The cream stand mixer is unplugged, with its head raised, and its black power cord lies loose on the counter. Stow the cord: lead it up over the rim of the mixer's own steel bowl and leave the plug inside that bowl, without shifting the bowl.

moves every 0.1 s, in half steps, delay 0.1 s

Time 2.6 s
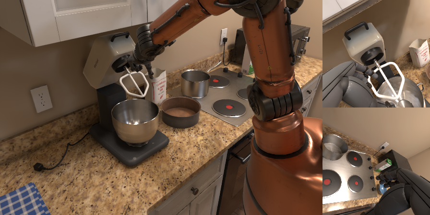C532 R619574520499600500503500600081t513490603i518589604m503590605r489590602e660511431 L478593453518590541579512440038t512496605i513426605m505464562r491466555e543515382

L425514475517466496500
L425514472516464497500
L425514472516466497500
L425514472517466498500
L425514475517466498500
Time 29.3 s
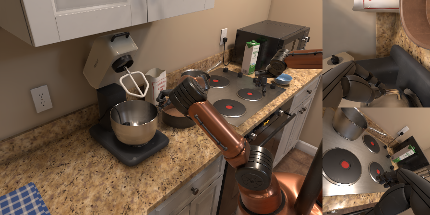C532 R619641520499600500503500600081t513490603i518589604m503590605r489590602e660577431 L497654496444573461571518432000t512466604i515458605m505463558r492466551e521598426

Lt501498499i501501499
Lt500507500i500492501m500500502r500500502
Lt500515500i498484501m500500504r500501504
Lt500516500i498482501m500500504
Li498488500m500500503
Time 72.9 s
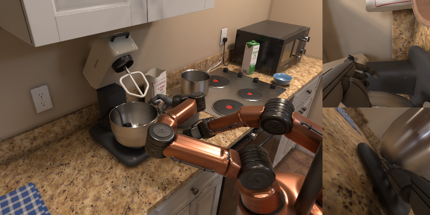C532 R504689465458591504410458509025t547587563i522620581m504629585r485621582e594616423 L488655494422559481552546428062t475518585i518430605m505455557r491464547e499638419

hold
Rm500499501
hold
hold
hold
R508500493500498500500m500501499 L507494502
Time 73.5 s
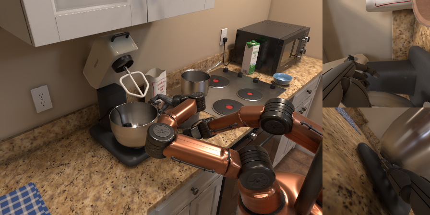C532 R504689465458591504410458509025t547587563i522620581m504628586r485621582e594616423 L488655494422559481552546428062t475518585i518430605m505455557r491464547e499638419

R515502487500496500500 L514490501e507480508
R515502481500494500500 L518486503e508474509
R513500478500492500500 L520484501e511468509
R507502475497490500500 L521482503e512464511
R502502475497488500500 L525478505e515458511
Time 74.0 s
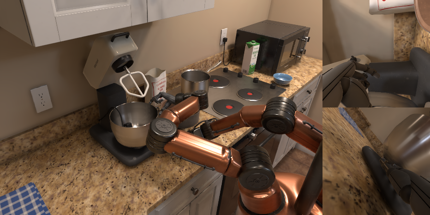C532 R507689461458591502410458504025t547587563i522620581m504629585r485621582e595613421 L492652495422559481552546428062t475518585i518430605m505455557r491464547e501630421

R494502478500488500500 L524476506e518454511
R487502479500488500500 L524476506e519454510
R484502482500490500500 L521476506e521456508
R484502490500492500500 L518476505e522458507
R485500495500494500500 L518478505e521462506
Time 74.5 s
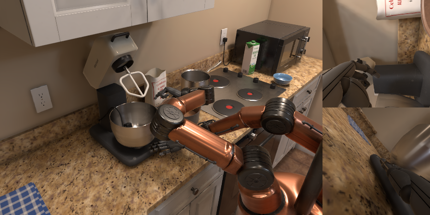C532 R504690455458591497409458494025t547587563i522620581m504629585r485621582e594616422 L498645497422559481552546428063t475518585i518430605m505455557r491464547e506618423

R487500498500496500500 L514484504e517472504
L507490502
R497498500
hold
hold
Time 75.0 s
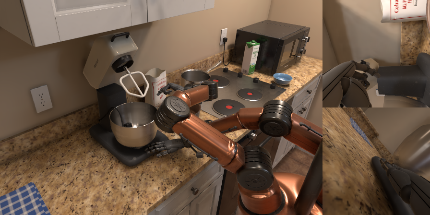C532 R502690454458591496410458492025t547587563i522620581m504629585r485621582e594617422 L500643497422559481552546428062t475518585i518430605m505455557r491464547e508615424

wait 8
R500500500
hold
hold
Re502498509
R500498500500498500500e509494519
Re513494524
R498498489500500503500
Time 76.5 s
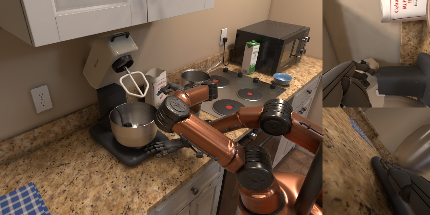C532 R502690454458591496410458492025t547587563i522620581m504629585r485621582e595616426 L500643497422559481552546428063t475518585i518430605m505455557r491464547e508615424

R495502473500502506500
R488502465501502507500
R481504466501500507500
R472504474498500507500
R466502482500500506500
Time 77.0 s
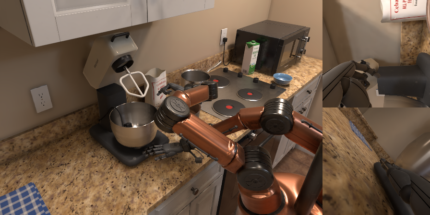C532 R498691447453588496412453493025t547587563i522620581m504629585r485621582e594617423 L500643497422559481552546428062t475518585i518430605m505455557r491464547e508615424

R464502489500500506500
R462504493
R466502503500502503500
R474500510
R485500513
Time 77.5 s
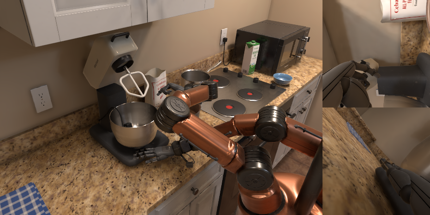C532 R488692446450587496414450493025t547587563i522620581m504629585r485621582e591625423 L500643497422559481552546428063t475518585i518430605m505455557r491464547e508615424

R495500515
R499500514
R501498513
R502498511
R501498510
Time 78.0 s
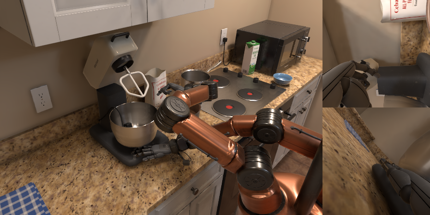C532 R487692449450587496414450493025t547587563i522620581m504629585r485621582e591627426 L500643497422559481552546428062t475518585i518430605m505455557r491464547e508615424

R501500510
R501500510
R501500510
R501498510
R501498507
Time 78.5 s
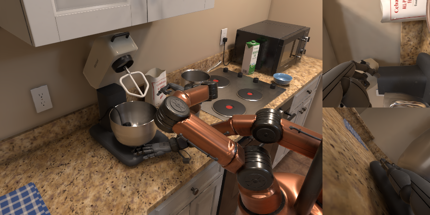C532 R487692452450587496414450493025t547587563i522620581m504629585r486621583e591628427 L500643497422559481552546428063t475518585i518430605m505455557r491464547e508615424

R501498507
Rr499501499
hold
hold
hold
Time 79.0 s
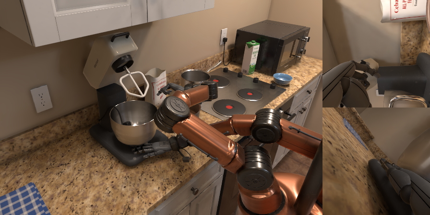C532 R487692453450587496414450493025t547587563i522620581m504629585r486621583e591629428 L500643497422559481552546428062t475518585i518430605m505455557r491464547e508615424

hold
hold
hold
hold
Rr498502499
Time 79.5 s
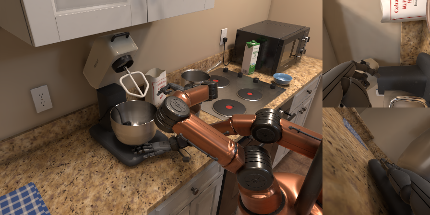C532 R487692453450587496414450493025t547587563i522620581m504629585r486621583e591629428 L500643497422559481552546428063t475518585i518430605m505455557r491464547e508615424

hold
hold
Rr499502498
hold
hold
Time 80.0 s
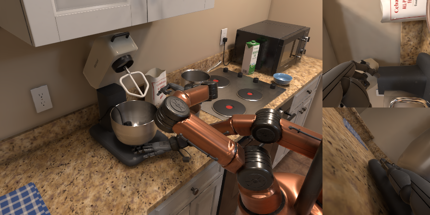C532 R487692453450587496414450493025t547587563i522620581m504629585r485622581e591629428 L500643497422559481552546428062t475518585i518430605m505455557r491464547e508615424

R521496487
R544494475500502497500
R568488475500506494500e522426473
R584482487499508493500r501500500e530420471
R590478506499512493500e535424480
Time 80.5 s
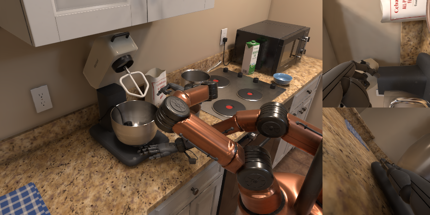C532 R501689450453588498412453497025t547587563i522620581m504629585r484623580e596614423 L500643497422559481552546428063t475518585i518430605m505455557r491464547e508615424

R591476519499514493500e539432487
R590476527501514492500e542440490
R587476530499514493500e542446493
R587476530500516494500
R589476532500516494500
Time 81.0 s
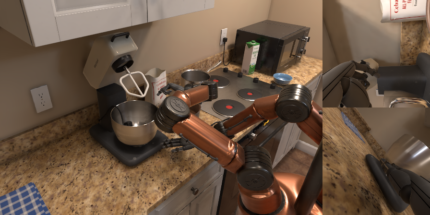C532 R523684457457590504410457509025t547587563i522620581m504629585r485623580e607597420 L500643497422559481552546428062t475518585i518430605m505455557r491464547e508614424

R587476530499514493500
R586476529498514494500e547460496
R579480524499514496500
R568482517500512497500
R556486515500510497500
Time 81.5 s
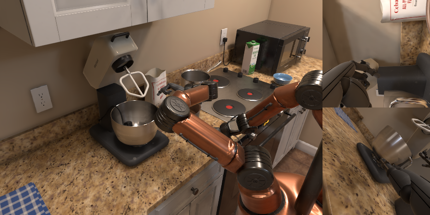C532 R548677465462592509411461523025t547587563i522620581m504629585r485623580e619587419 L500643497422559481552546428063t475518585i518430605m505455557r491464547e508615424

R545490512500506497500
R524494506500504497500
R507498502
hold
hold
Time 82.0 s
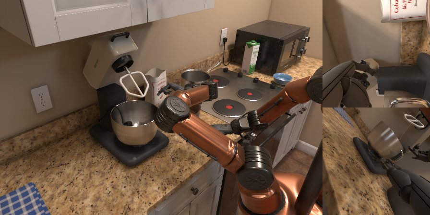C532 R554676466464593511411462526025t547587563i522620581m504629585r485623580e623585419 L500643497422559481552546428062t475518585i518430605m505455557r491464547e508615424

hold
Re507498508
Re516496518
R499498498e518496521
R485502489500496503500
R466508476501494504500
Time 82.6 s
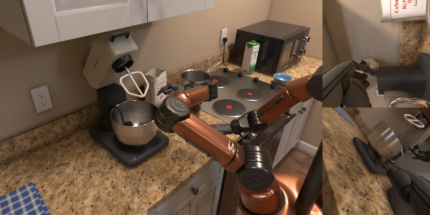C532 R553676465463592510411462525025t547587563i522620581m504629585r485623580e625584423 L500643497422559481552546428062t475518585i518430605m505455557r491464547e508615424

R447516464502492506500
R432520456501490507500
R427520455501490507500
R425520457502490509500
R425520459501488510500e449538484
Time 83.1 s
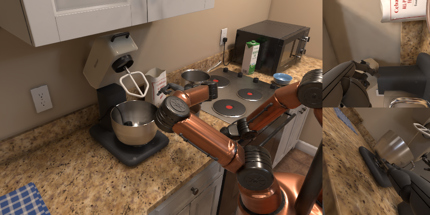C532 R536681456458590508412457517025t547587563i522620581m504629585r485623580e613592419 L500643497422559481552546428062t475518585i518430605m505455557r491464547e508615424

R425520462499488508500
R423518466501490507500
R423516472501490507500
R424514476501490507500
R423514482501490507500
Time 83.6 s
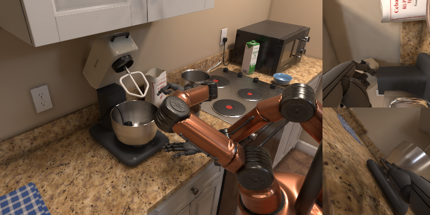C532 R513686445450587504414450507025t547587563i522620581m504629585r485623580e602603418 L500643497422559481552546428062t475518585i518430605m505455557r491464547e508615424

R425512484501492507500e463550500
R427510484500496506500
R430508487501498504500
R431506491501498504500
R438502499
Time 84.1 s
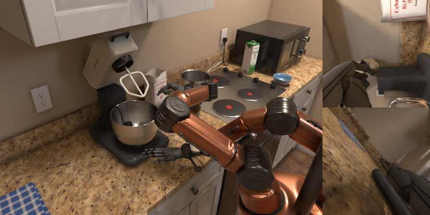C532 R492689441446584501416446502025t547587563i522620581m504629585r485623580e593616419 L500643497422559481552546428063t475518585i518430605m505455557r491464547e508614424

R444500506500502503500
R458500513
R469500516
R483498517
R496496520e505510527
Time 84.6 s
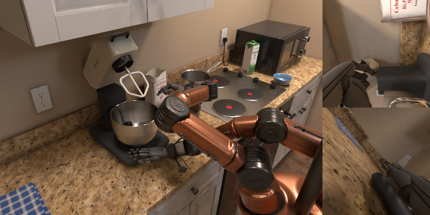C532 R482689444446584501416446503025t547587563i522620581m504629585r485623580e590626424 L500643497422559481552546428062t475518585i518430605m505455557r491464547e508614424

R502498514
R503498516
R502498511
R501498510r499499501
R502498509
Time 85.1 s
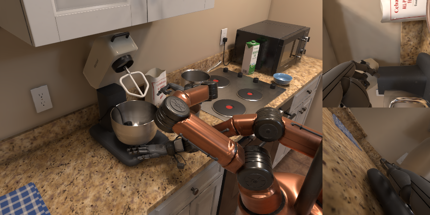C532 R482689448446584501416446503025t547587563i522620581m504629585r486622582e591627428 L500643497422559481552546428062t475518585i518430605m505455557r491464547e508615424

R502498509
R502498509
R501498507
R501498507
hold
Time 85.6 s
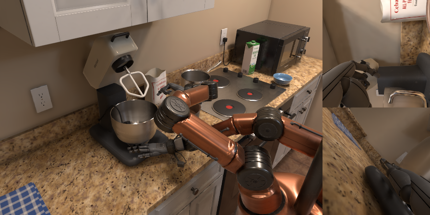C532 R483689450446584501416446503025t547587563i522620581m504629585r486621583e592627429 L500643497422559481552546428062t475518585i518430605m505455557r491464547e508615424

R500498503r498501498
R500498500
R502498493
R504498483
R509498476r500501499
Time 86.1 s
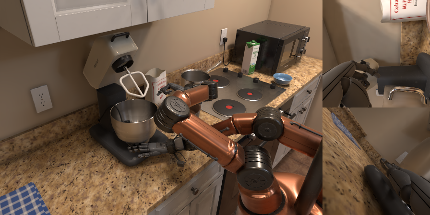C532 R483689449446584501416446503025t547587563i522620581m504629585r484621582e592626428 L500643497422559481552546428062t475518585i518430605m505455557r491464547e508615424

R514498477
R518500479r501500500
R518498484
R512500489
hold
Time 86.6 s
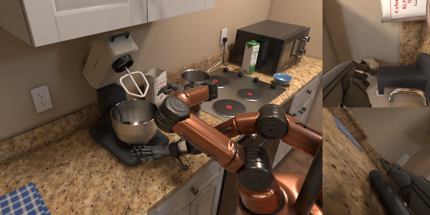C532 R487689444445584502416445503025t547587563i522620581m504629585r485622581e592621424 L500643497422559481552546428062t475518585i518430605m505455557r491464547e508615424

R503500500
hold
hold
hold
hold
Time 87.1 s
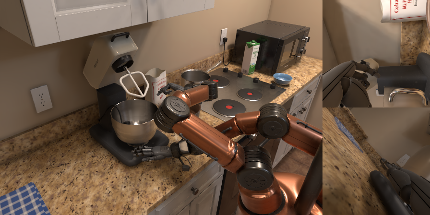C532 R487689444445584502416445503025t547587563i522620581m504629585r485622581e593621424 L500643497422559481552546428062t475518585i518430605m505455557r491464547e508615424

hold
hold
hold
hold
hold
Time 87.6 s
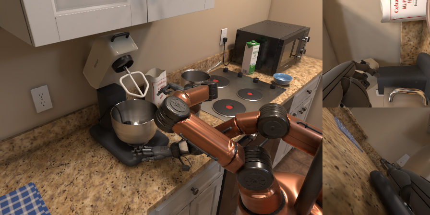C532 R487689444445584502416445503025t547587563i522620581m504629585r485622581e593621424 L500643497422559481552546428062t475518585i518430605m505455557r491464547e508615424

R525496489500500497500
R550492481500502494500
R573486487499504493500
R587484499501506492500e536430477
R593482515501508492500e541434486
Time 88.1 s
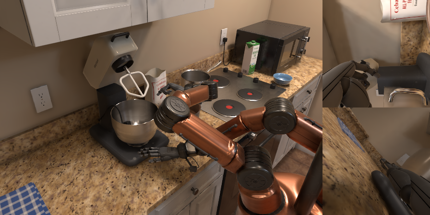C532 R499687442449586503414449505025t547587563i522620581m504629585r485622581e598608420 L500643497422559481552546428062t475518585i518430605m505455557r491464547e508614424

R592480526499508490500e545440500
R590482536499508490500e549448510
R588482540499508490500e550454515
R586482541498508491500e551458516
R585480545499510493500
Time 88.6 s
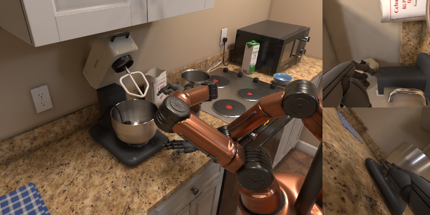C532 R524682451456590506411456513025t547587563i522620581m504629585r485622581e611594422 L500643497422559481552546428062t475518585i518430605m505455557r491464547e508615424

R585482545499510493500
R582482545499510493500
R575484538499510493500
R567484532499508496500
R555486526500508497500e534480502
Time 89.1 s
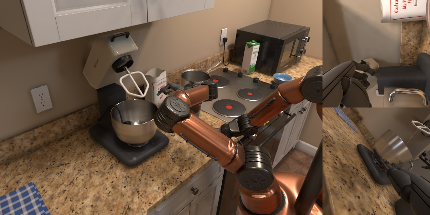C532 R546678463462592509410461522025t547587563i522620581m504629585r485622581e626585426 L500643497422559481552546428062t475518585i518430605m505455557r491464547e508615424

R543490519500506497500
R522494507
R508498503
hold
hold
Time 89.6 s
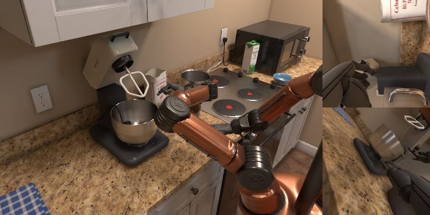C532 R554676466464593510411462525025t547587563i522620581m504629585r485622581e629583426 L500643497422559481552546428062t475518585i518430605m505455557r491464547e508614424

hold
hold
L517486501e514480507
R500500500500502500500 L534472502e529458509
L546456497502498499500e541442504
R502500499500500500500 L549448489503498497500e550432493
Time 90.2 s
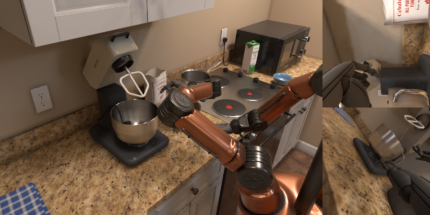C532 R554676466464593510411463526025t547587563i522620581m504629585r485622581e629583426 L507636497422560480553546429062t475518585i518430605m505455557r491464547e514607425

L548440479503496495500e555426478
L544438472505496493500e559424467
L538436467505496493500e564426455
L534436463505494493500e563436448
L532438461505494493500e547456451
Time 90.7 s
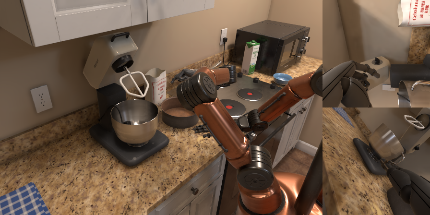C532 R554676466464593510411463525025t547587563i522620581m504629585r485622581e629583426 L517621490426564480558546433062t475518585i518430605m505455557r491464547e530587415

L530440461506496495500e524476461
L522446462506496495500e508490467
L517452464505494493500e503496473
L515460471503496495500e504496480
R500498500 L510470478503496497500e505496485
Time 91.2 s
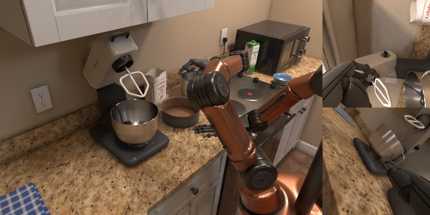C532 R554676466464593510411462525025t547587563i522620581m504629585r485622581e629583426 L524607480431570481563546438062t475518585i518430605m505455557r491464547e533584407

L505484488
hold
hold
hold
hold
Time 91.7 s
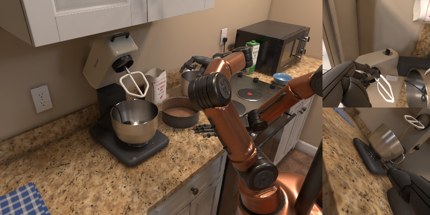C532 R554676466464593510411462525025t547587563i522620581m504629585r485622581e629583426 L524605479431570480564546438062t475518585i518430605m505455557r491464547e534584406

hold
hold
hold
hold
hold
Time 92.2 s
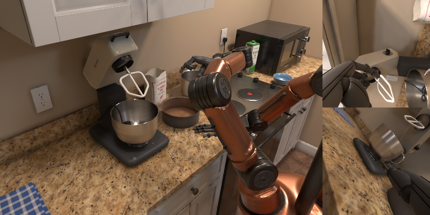C532 R554676466464593510411462525025t547587563i522620581m504629585r485622581e629583426 L524605479431570480564546438062t475518585i518430605m505455557r491464547e534584406

done
